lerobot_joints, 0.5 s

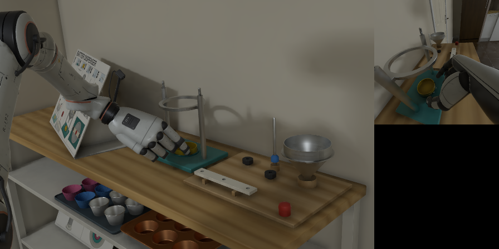R joints -63 40 86 -83 83 154, 563 493 48, 64 24 -73, 35 -94 -1, 48, tips 21 18 176, 21 114 178, 9 61 101, -14 58 87, -31 56 79. Torso joints 490. Camera 171 -675 539, 33 88 -33, 92 -38 -8
{"j1.pos": -63.1, "j2.pos": 40.1, "j3.pos": 85.5, "j4.pos": -83.2, "j5.pos": 83.0, "j6.pos": 153.8, "grip.pos": 35, "thumb_x.pos": 21.1, "thumb_y.pos": 18.2, "thumb_z.pos": 176.5, "index_x.pos": 21.1, "index_y.pos": 114.1, "index_z.pos": 178.1, "middle_x.pos": 9.0, "middle_y.pos": 60.9, "middle_z.pos": 100.6, "ring_x.pos": -14.1, "ring_y.pos": 58.0, "ring_z.pos": 86.9, "little_x.pos": -30.7, "little_y.pos": 55.8, "little_z.pos": 78.6, "t1.pos": 489.9}

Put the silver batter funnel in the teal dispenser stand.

{"j1.pos": -67.8, "j2.pos": 33.1, "j3.pos": 96.5, "j4.pos": -82.6, "j5.pos": 84.6, "j6.pos": 158.6, "grip.pos": 36, "thumb_x.pos": 21.2, "thumb_y.pos": 18.3, "thumb_z.pos": 176.5, "index_x.pos": 21.1, "index_y.pos": 114.7, "index_z.pos": 178.1, "middle_x.pos": 9.0, "middle_y.pos": 62.1, "middle_z.pos": 104.8, "ring_x.pos": -14.1, "ring_y.pos": 57.0, "ring_z.pos": 92.9, "little_x.pos": -30.4, "little_y.pos": 55.8, "little_z.pos": 83.6, "t1.pos": 489.9}
